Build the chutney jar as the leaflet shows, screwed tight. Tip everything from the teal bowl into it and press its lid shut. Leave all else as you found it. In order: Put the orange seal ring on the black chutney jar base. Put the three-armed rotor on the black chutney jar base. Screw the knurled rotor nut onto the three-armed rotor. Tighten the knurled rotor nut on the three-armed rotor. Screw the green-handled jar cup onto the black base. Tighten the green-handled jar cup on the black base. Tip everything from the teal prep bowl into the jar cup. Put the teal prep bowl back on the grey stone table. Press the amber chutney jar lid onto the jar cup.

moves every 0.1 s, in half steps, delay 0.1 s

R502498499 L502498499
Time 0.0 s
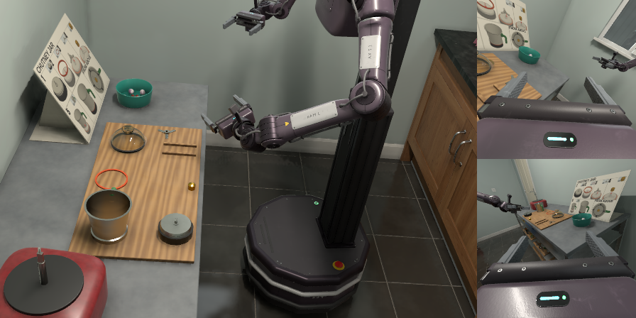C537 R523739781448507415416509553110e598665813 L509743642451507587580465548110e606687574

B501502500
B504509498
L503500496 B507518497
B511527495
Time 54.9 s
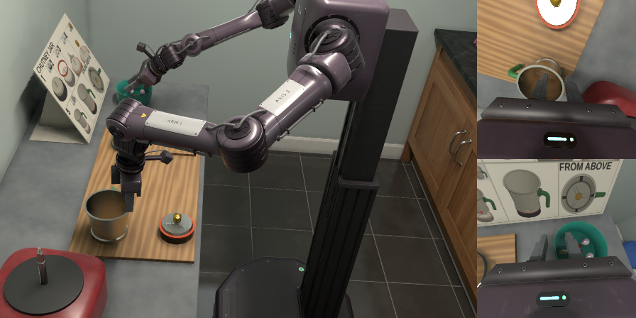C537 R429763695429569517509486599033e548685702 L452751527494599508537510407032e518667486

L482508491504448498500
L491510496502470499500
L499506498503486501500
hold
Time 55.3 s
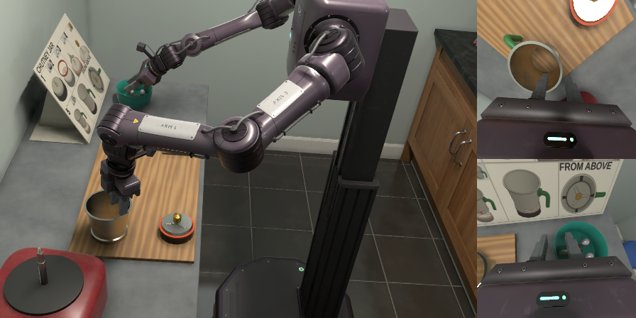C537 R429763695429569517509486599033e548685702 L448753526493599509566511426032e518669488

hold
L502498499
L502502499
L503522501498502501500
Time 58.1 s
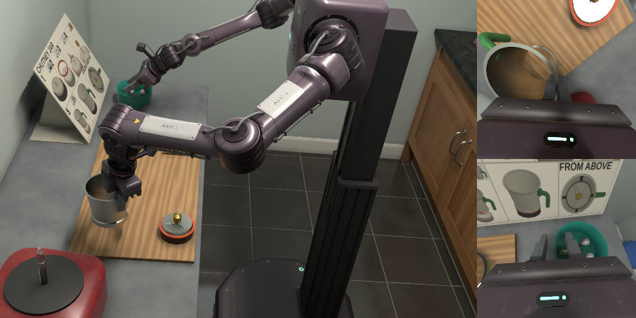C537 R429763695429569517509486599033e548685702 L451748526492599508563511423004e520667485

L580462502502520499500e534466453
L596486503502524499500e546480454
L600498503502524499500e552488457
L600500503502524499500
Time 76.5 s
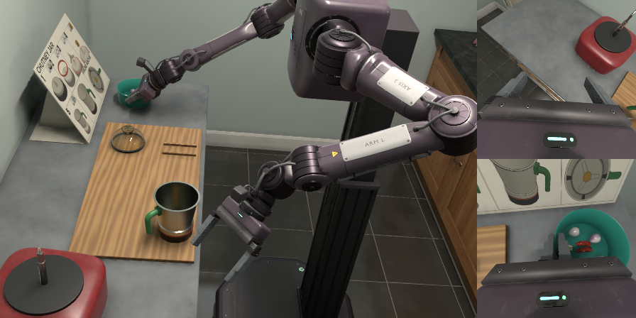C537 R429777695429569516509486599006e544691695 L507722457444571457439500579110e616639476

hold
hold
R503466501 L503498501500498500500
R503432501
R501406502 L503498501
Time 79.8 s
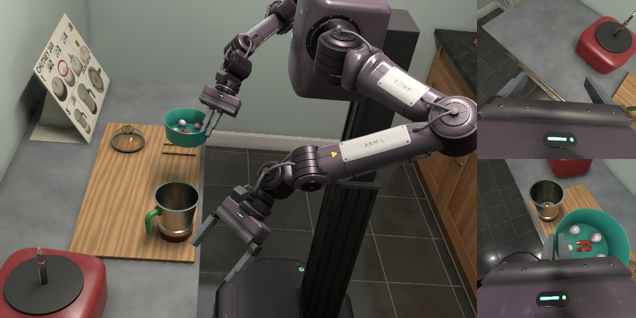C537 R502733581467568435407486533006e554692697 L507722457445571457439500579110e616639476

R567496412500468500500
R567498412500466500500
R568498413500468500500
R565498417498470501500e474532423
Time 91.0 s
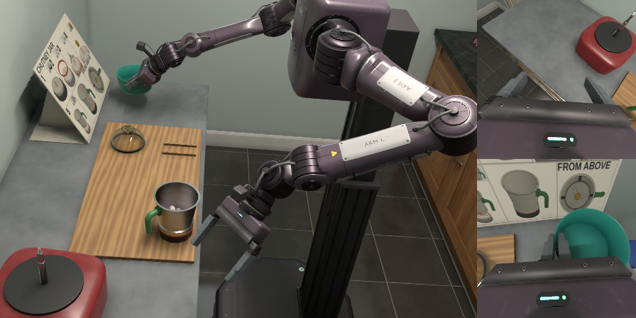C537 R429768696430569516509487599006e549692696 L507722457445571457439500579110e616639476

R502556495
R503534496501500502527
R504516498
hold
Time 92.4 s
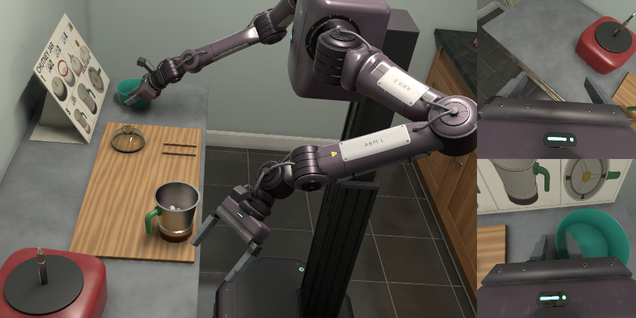C537 R429773694429568516509486599033e548693695 L507722457445571457439500579110e616639476

R514448435495488498511
R516464413495484498500e515502503
R516480404495482498516
R516486400493482499500
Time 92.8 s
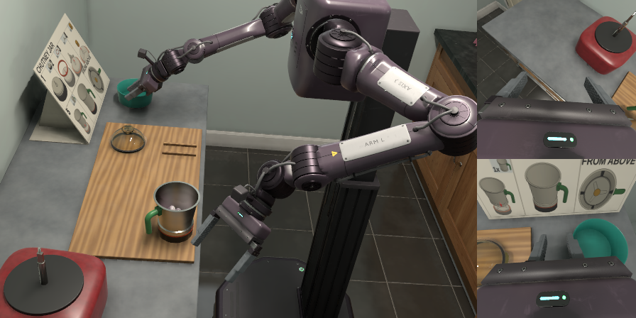C537 R432764679429570507499490599049e552692697 L507722457445571457439500579110e616639476

R519486401492482497506
R521486401492482497500
R520486402492482497504
R520488407493482499500
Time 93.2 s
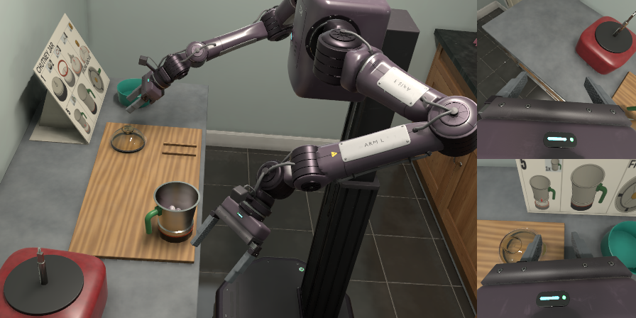C537 R435761657430571493486495599060e552693695 L507722457445571457439500579110e616639476

R517490415493484499500e496516479
R512498435495488498500
R509504457497492499500
R506504481
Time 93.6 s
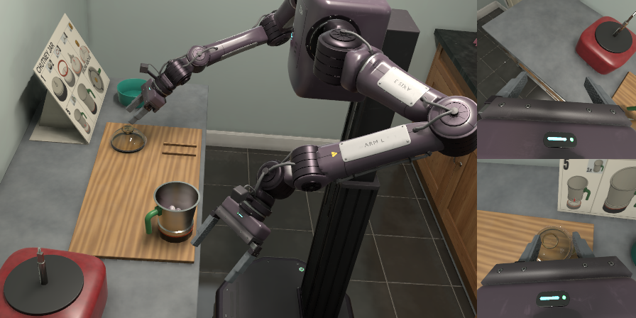C537 R438760640432571483475499597059e551696691 L507722457445571457439500579110e616639476

R503502496498498501503
hold
R502498504500500500500
hold
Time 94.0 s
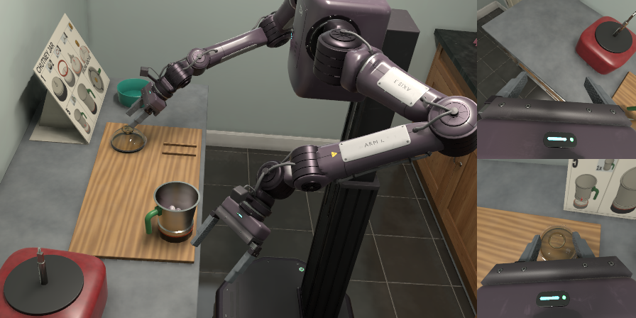C537 R438760639432571482474500597061e551696691 L507722457445571457439500579110e616639476

hold
hold
R492520497
R483538493
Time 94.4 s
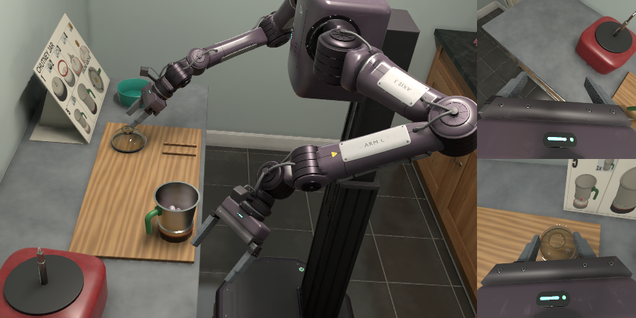C537 R437762638432571482474500597062e550697690 L507722457444571457439500579110e616639476

R487538496
R497530499
R501516502
hold
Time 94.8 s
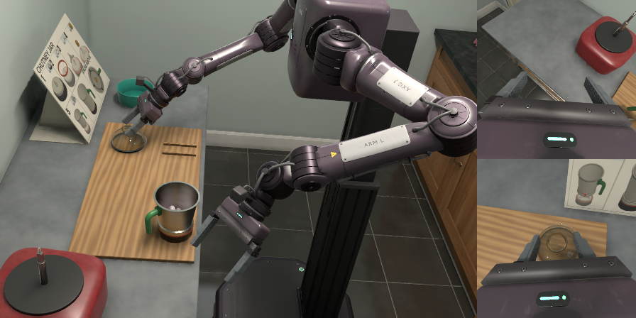C537 R435769637432571482474500597062e548698687 L506723457445571457439500579110e616639476

R504498503
R504498503500502500460
R501500502500502500460
R500500500500500500460
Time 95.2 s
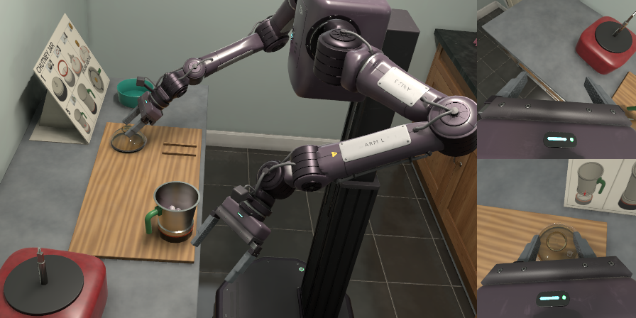C537 R435769638432571483475500597062e548698687 L507722457445571457439500579110e616639476

hold
R503498501500500500460
R504498503498500501460
R504498503498500501490
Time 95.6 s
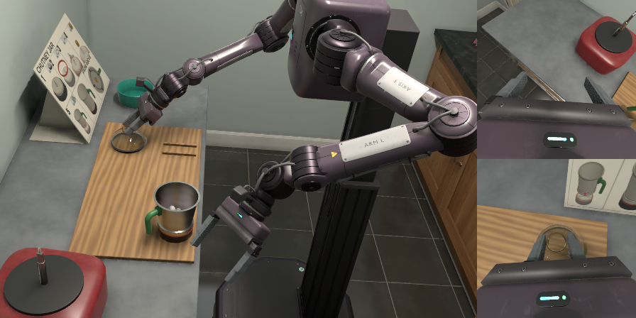C537 R435769638432571482475500597039e548698687 L507722457445571457439500579110e616639476

R501500502500500500490
R501500502500500500490
hold
hold
hold
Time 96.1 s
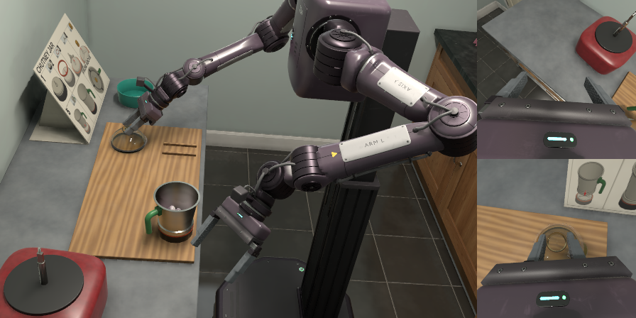C537 R435769638432571482475500597039e548698687 L507723457445571457439500579110e616639476

hold
R503466501
R503432501
R501406502e503484523
R501394502e502484521
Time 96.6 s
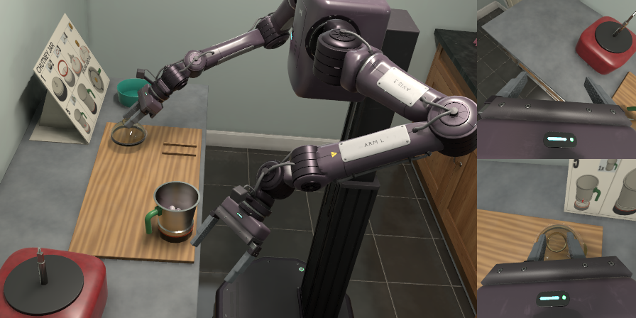C537 R436757638432571482475500597039e549696691 L507722457445571457439500579110e616639476

R501386502e494484519
R503388496500498500500e489484513
R513400477500492500500e487490505
R526418455500486500500
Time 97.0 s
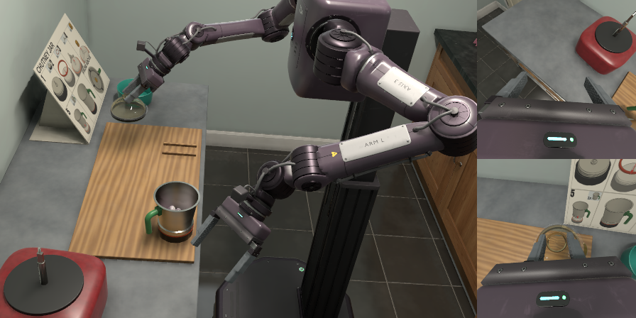C537 R437733636432571480472500596039e548693694 L507722457445571457439500579110e616639476

R541452427500480500500
R552480408500474500500
R559496400500472500500
R559498400498472501500e495518473
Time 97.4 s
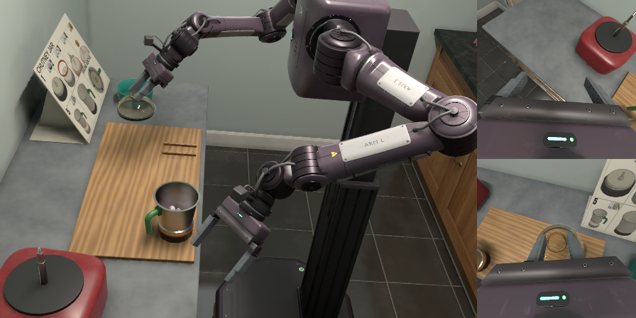C537 R447727617437571469456499590039e546694692 L507722457445571457439500579110e616639476

R559498400497470499500e493520470
R560500402500470500500e488518468
R560498402500472500500e484518465
R560498402500472500500e484518461
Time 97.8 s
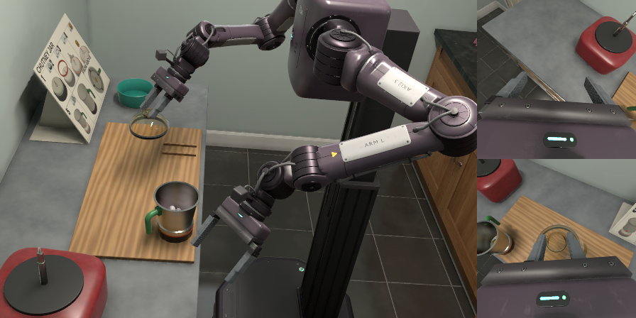C537 R460727594445571456437500578039e544698685 L507723457445571457439500579110e616639476

R560498402500470500500
R561498404500470500500
R561498404497472499500
R559498405497472499500e482516447
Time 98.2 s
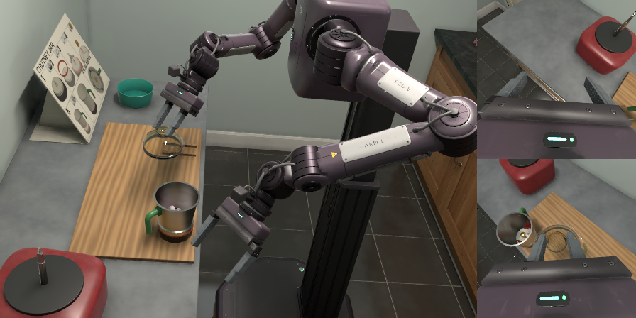C537 R472727572456571445422500562039e540701676 L507723457445571457439500579110e616639476

R560500406500472500500e482514444
R557504414500474500500e482510447
R542512438500480500500e489506465
R525522465498488501500e497504481
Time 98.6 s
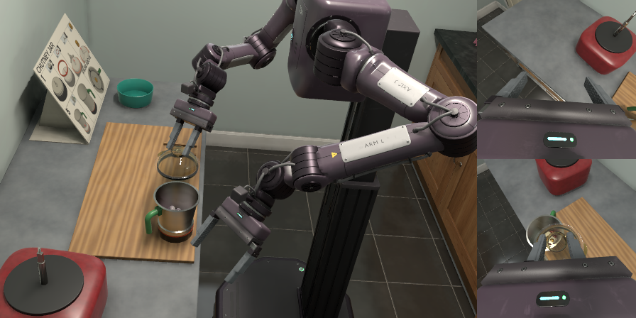C537 R483729554468572438411500546039e537704665 L507723457445571457439500579110e616639476

R511514486
R504504500
R504498503500500500500
hold
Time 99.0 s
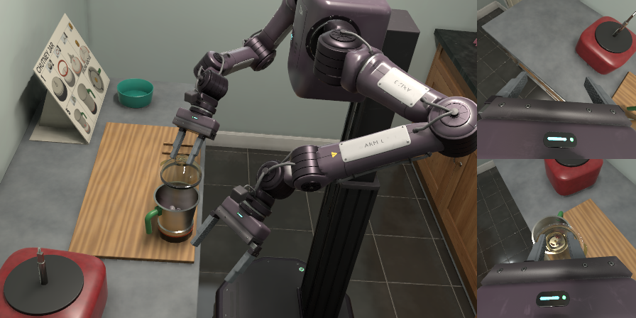C537 R485731552469571437410500544039e537704665 L507722457445571457439500579110e616639476

R501498502
hold
hold
hold
R503498505
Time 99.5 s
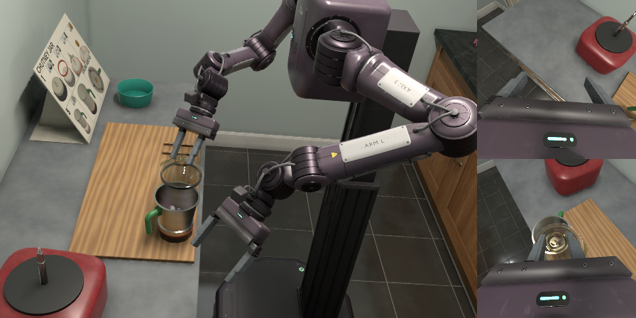C537 R484731552469571437410500544039e537704664 L507723457445571457439500579110e616639476

hold
hold
R501498502
hold
R501500497
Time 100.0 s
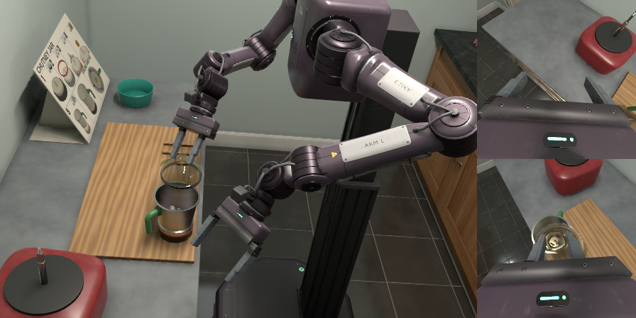C537 R484731552469571437410500544039e537704665 L507723457445571457439500579110e616639476

R501504488502500499500
R500506478505500497500
R499506467505500497500
R497506463505500497500
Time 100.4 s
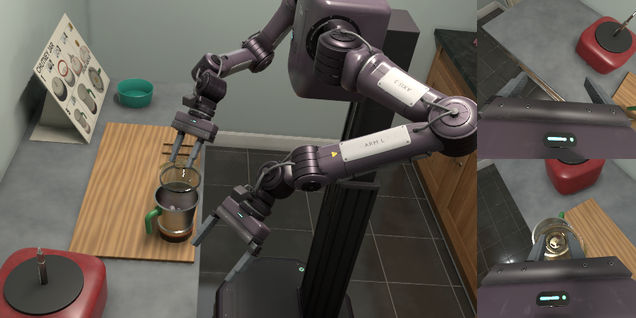C537 R484732547470573439410500544039e534704659 L507722457445571457439500579110e616639476

R498506465507500496500
R499506471505500497500
R499506480504500498500
R501504488
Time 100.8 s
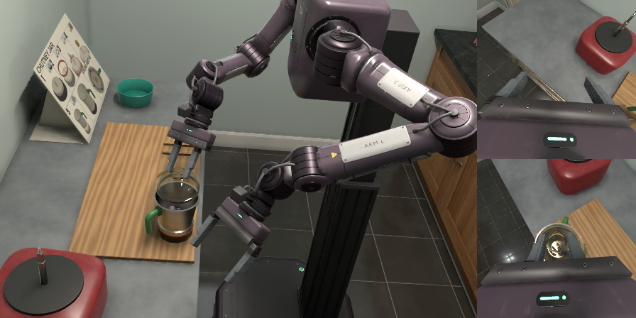C537 R483734540472577442410500544039e531703651 L507723457445571457439500579110e616639476

R502504495
R502508499
R503512501500500500500
R500510500
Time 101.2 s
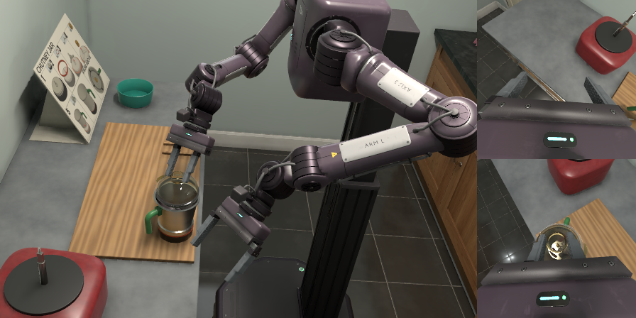C537 R483736539472577442410501544039e530703650 L507722457445571457439500579110e616639476

R498506496
R500502496498500501500
R503502501493500504500
R504502507489500505500e512504523
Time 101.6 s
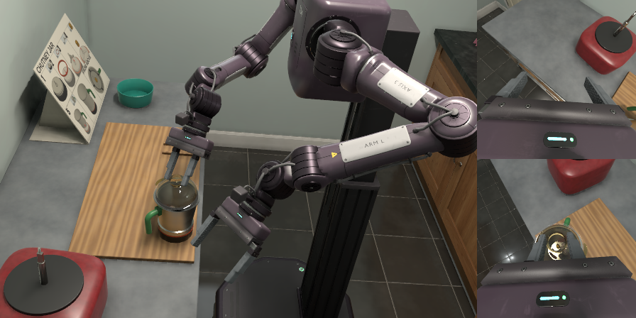C537 R482738538471575441410500544039e530703651 L507723457445571457439500579110e616639476

R505502509489500505500
R505504509491500505500
R505504504
R502502504
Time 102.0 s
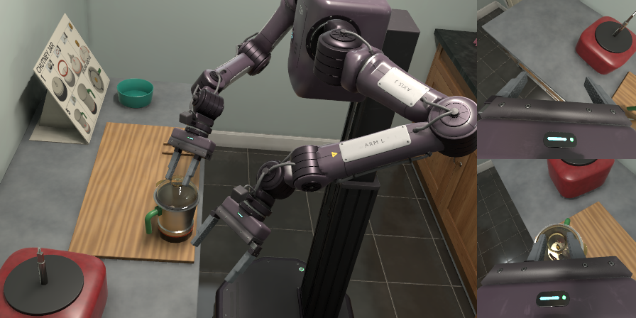C537 R483739539469571437410500544039e532704656 L507722457445571457439500579110e616639476

hold
hold
R504498503
hold
R504502503
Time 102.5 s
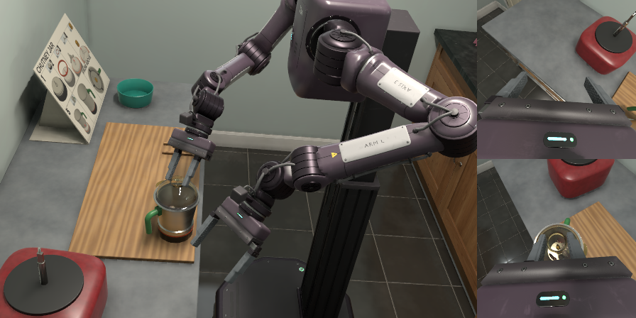C537 R483739539469571437410500544039e532704656 L507723457445571457439500579110e616639476

R502506504
R502510504
R504512503
R502516504502500499500
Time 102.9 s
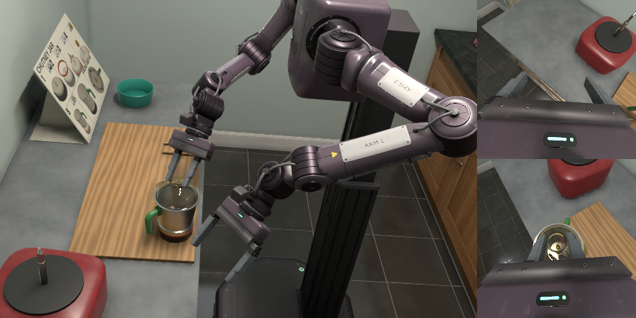C537 R483740539469571436410500544039e532704657 L507722457444571457439500579110e616639476

R502522504
R502524504
hold
R503518505
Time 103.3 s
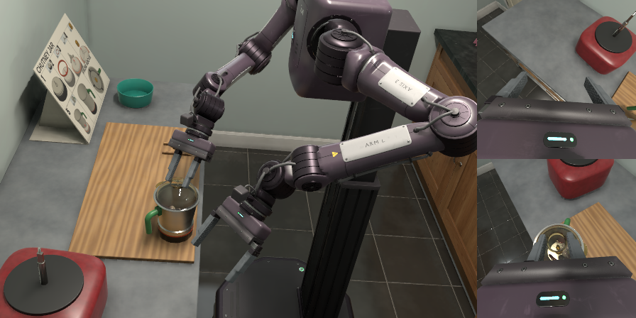C537 R483740539468570436410500544039e532703657 L507722457444571457439500579110e615639475

R503512505
R503506505
R503498505
R503496505
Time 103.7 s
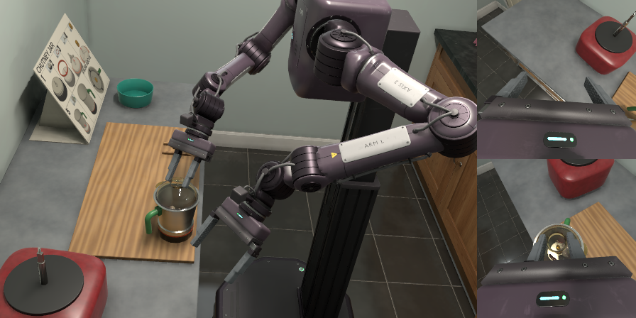C537 R483740539469571437410500544039e532704657 L507723457445571457439500579110e616639476

hold
hold
R504496503500500500523
hold
hold
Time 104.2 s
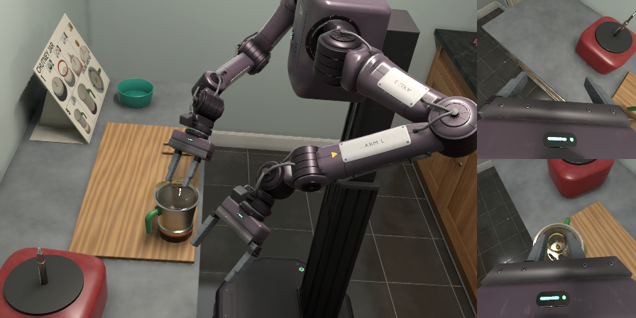C537 R483740539469571437410500544039e532703657 L507722457445571457439500579110e616639476

hold
hold
hold
R504488507500500500504
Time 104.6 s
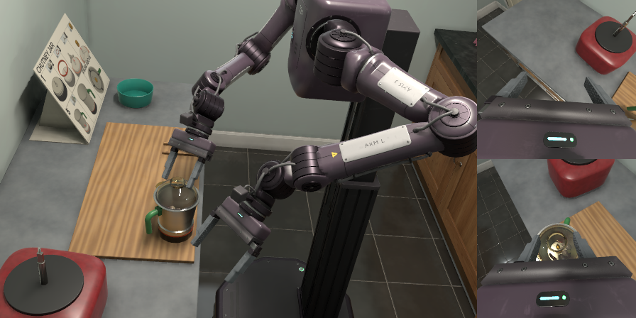C537 R483739539469571437410500544062e532703656 L507722457445571457439500579110e616639476

R510468515
R521454532500500500513e513504516
R534452552e524506533
R543456566500500500514e527504544
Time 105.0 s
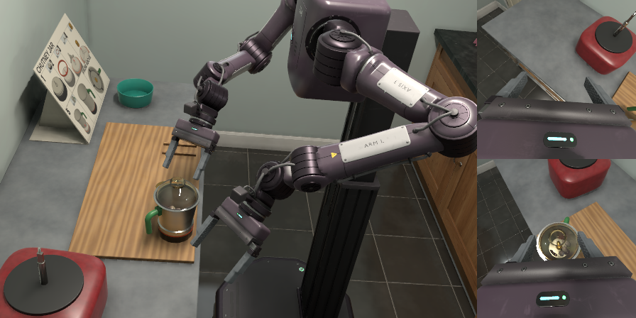C537 R487731546469571437410500544079e535704661 L507723457445571457439500579110e616639476

R545458569e530500550
R544462568500500500512e528498546
R542466564
R536472553502500499505
